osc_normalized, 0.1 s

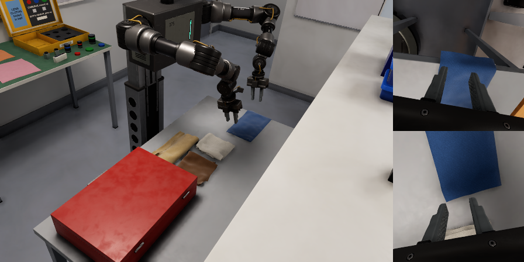R 469 21 87, 16 21 -96, 98 3 17, 36. L 459 307 81, 18 -9 -98, 98 6 17, 36. Base. Camera 1027 -1113 941, -45 66 -60, 80 60 7

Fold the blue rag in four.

[-0.003, -0.025, 0.037, 0.014, -0.007, 0.007, 0.35, 0.003, 0.012, 0.005, -0.035, -0.021, -0.069, 0.29, 0.000, 0.000, 0.000]
